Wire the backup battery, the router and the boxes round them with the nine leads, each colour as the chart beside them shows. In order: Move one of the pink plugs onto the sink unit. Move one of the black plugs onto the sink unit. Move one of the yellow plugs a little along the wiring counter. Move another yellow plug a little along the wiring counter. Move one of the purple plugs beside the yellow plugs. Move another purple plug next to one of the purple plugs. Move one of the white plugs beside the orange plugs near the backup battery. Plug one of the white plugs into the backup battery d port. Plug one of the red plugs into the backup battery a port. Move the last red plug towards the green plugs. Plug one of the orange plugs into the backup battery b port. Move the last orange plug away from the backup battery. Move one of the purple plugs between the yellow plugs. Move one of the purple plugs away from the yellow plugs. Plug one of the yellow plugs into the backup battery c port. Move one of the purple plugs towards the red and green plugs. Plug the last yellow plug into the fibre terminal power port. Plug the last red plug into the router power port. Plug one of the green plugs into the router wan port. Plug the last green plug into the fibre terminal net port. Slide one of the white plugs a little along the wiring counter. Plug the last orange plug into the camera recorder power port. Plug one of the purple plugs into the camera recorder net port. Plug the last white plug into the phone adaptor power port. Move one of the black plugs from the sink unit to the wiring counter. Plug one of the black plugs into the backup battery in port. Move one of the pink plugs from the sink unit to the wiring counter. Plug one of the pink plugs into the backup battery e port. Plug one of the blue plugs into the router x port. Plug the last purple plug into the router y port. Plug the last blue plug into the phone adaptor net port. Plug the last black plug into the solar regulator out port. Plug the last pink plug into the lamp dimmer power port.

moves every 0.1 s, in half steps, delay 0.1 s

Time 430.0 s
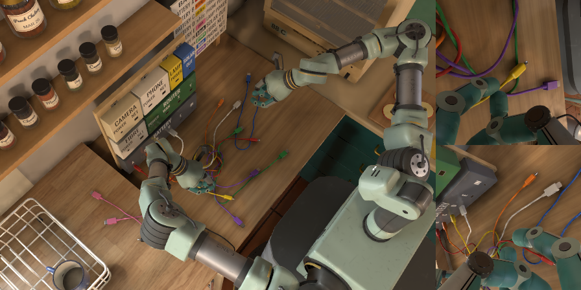C564 R534788437438577515574564481021t500528601i512507647m488507647e638729444 L501821370563577486575436483018t500472600i516492649m503496643e474742316

Lt500499501m489497503
Lt500499502
Rt500500501
Rt500501501
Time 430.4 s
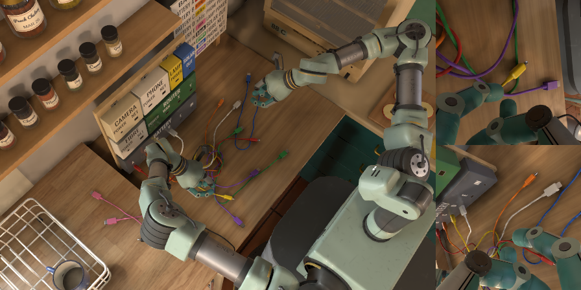C564 R534788437438577515574564481020t500527600i512507647m488507647e638729444 L501821370563577486575436483020t500472602i512493647m490494646e474742316

Rt500501502 Lt500501498
Rt500501502
hold
Rt500500498
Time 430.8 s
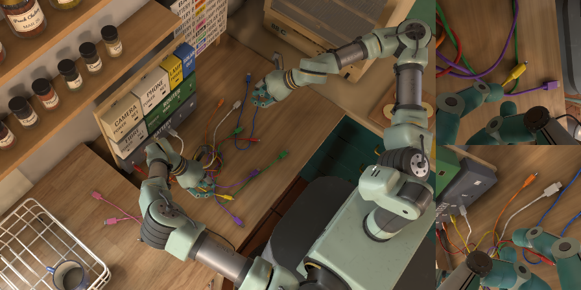C564 R534788437438577515574564481021t500528602i512507647m488507647e638729444 L501821370563577486575436483020t500472600i512493647m489494646e474742316

Rt500499497
Rt500499498 Lt500500501
Lt500499501
Lt500499501
Rt500500501 L508500494501504504500t500499502
L514504491502512509500t500500501e504500505
Rt500501502 L527510488504520517500t500501499e505496509
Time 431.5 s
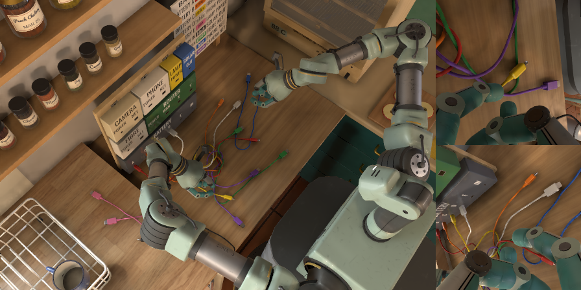C564 R534788437438577515574564481021t500528600i512507647m488507647e638729444 L502821370562577486575437482021t500472602i512493647m489494646e474741316

L535516486508528525500t500501497e507490512
L540520485512534529500
Rt500500498 L541522484513536531500t500500499
Rt500499498 L535524486512530524500
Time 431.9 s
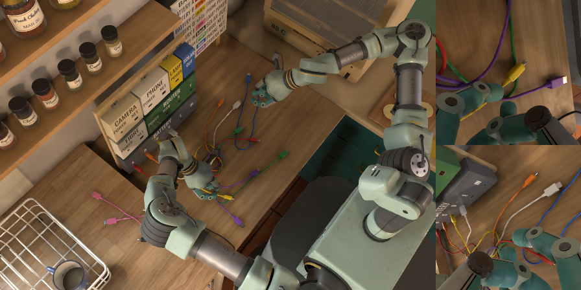C564 R534788437438577515574564481021t500529602i512507647m488507647e638729444 L507824368549585481579448468020t500472599i512493647m489494646e475738318

L525528487509522516500t500500501
L514526491505512509500t500500502
L506524495
Rt500500501 L502514496t500499502
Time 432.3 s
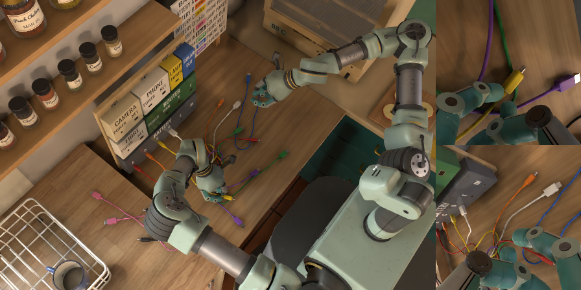C564 R534787437438577515574564481021t500528600i512507647m488507647e638728444 L510829366538590479579457456020t500472601i512493647m489494646e476738320

hold
Rt500501502 Lt500500498
Li500499501m499498500
L502502496500500500500i500498502m499497501
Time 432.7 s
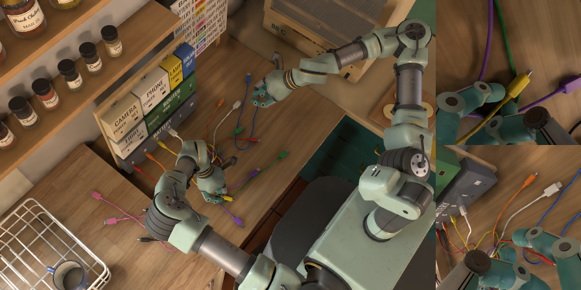C564 R534787437438577515574564481021t500528602i512507647m488507647e638728444 L510830366537590479579457456020t500472601i512494646m489495646e476738320

Rt500500498 Li500497502
Lm500498500
Rt500499498 Lt500500501i502495502m500499500
L500502494i503495502
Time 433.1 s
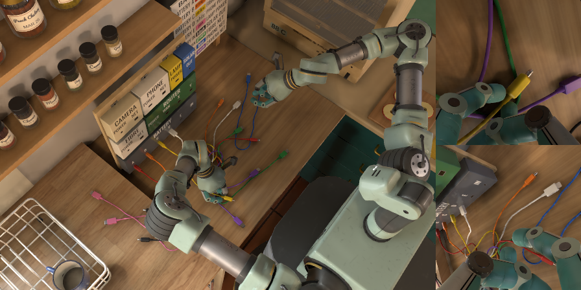C564 R534787437438577515574564481021t500528600i512507647m488507647e638728444 L510830367537591479579458456020t500472600i511494647m488494646e476738320

L500498494t500500502i504494502
Rt500500501 L500496494t500500502i505493502
Li506493502
Rt500501502 Lt500500499
Lt500500497
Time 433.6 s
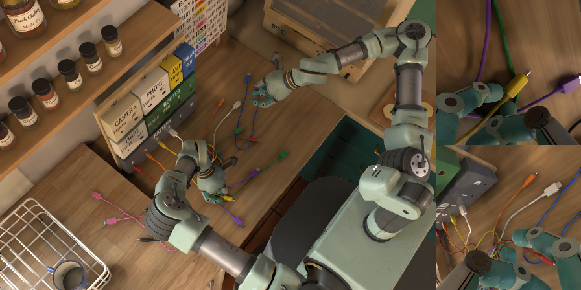C564 R534788437438577515574564481021t500528601i512507647m488507647e638728444 L510830366537590479579457456022t500472602i513491647m489493646e476738320

Li504497502
Rt500499498 Li503499502
Li501501501
Lt500500501i500503501
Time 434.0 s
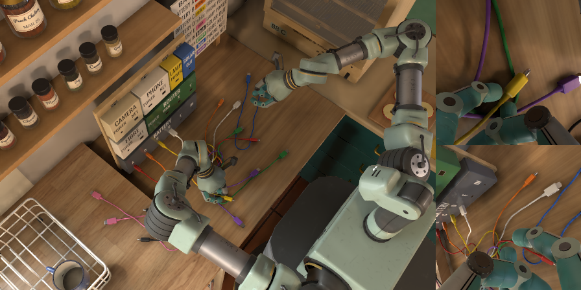C564 R534787437438577515574564481021t500528600i512507647m488507647e638728444 L510830366537591479579457456022t500472599i513492647m489493646e476738320

Lt500500502i499504501
Lt500500502i498504500
Rt500500501 Lt500500502i497502499
Rt500501501 Li496501498m506503499
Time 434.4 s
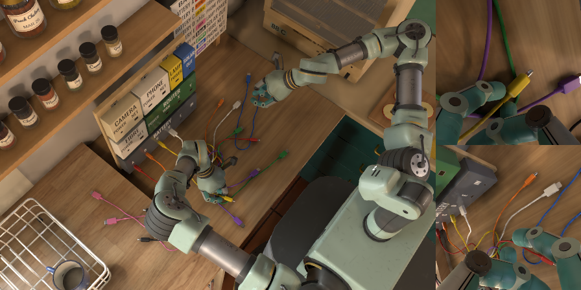C564 R534788437438577515574564481020t500527600i512507647m488507647e638728444 L510830366537590479579457456020t500472601i512496647m489494646e476738320

Rt500501502 Li488505493m512507494
Rt500501502 Lt500500498
Li484505491m514507491
Rt500499498 Li483502491m515505491
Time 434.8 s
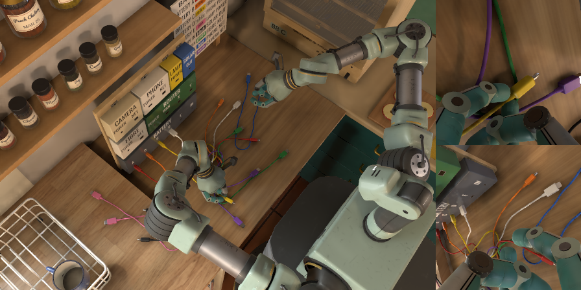C564 R534787437438577515574564481021t500529602i512507647m488507647e638728444 L510830366537590479579457456014t500472601i509499645m492498645e476738320

Li483500491
hold
Lt500500501
hold
Rt500500501
Rt500501501
